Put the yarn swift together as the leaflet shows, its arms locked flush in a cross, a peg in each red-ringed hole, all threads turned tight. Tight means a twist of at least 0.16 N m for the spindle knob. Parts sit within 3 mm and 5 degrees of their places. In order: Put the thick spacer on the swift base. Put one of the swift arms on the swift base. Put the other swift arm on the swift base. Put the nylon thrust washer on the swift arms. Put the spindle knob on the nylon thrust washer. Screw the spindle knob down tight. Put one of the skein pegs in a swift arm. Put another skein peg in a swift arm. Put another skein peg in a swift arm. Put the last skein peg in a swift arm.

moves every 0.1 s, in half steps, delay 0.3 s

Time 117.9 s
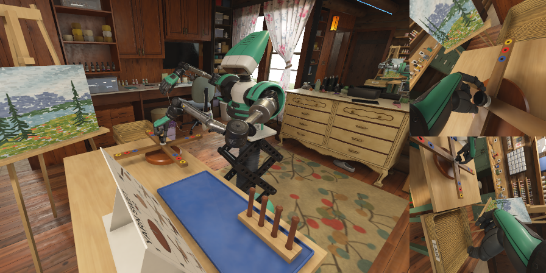C523 R435564602454587519462499408053t515513624i521580626m504581625r488581622l473583609e524550669 L446604495500600499600500492011t494471624i535434626m507455569r490459562l478459556e536578442

Lt508497499i492504499
Lt503490498i498511498
Lt502487498i501513498
Lt499489498
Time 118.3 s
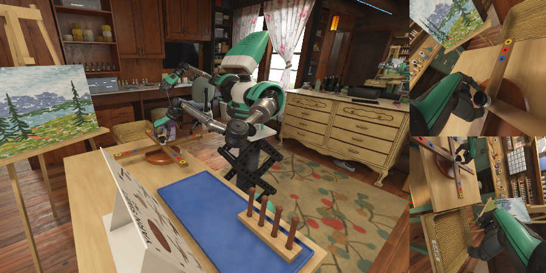C523 R435564602454587519462499408053t515513624i521580626m504581625r488581622l473583609e524550669 L446604495500600499600500491025t512480625i517425626m507455569r490459562l478459556e536578442

Lt497489498i503511498
Lt496488498i504512498
Lt495488498i506512497
Lt495486498i507513497
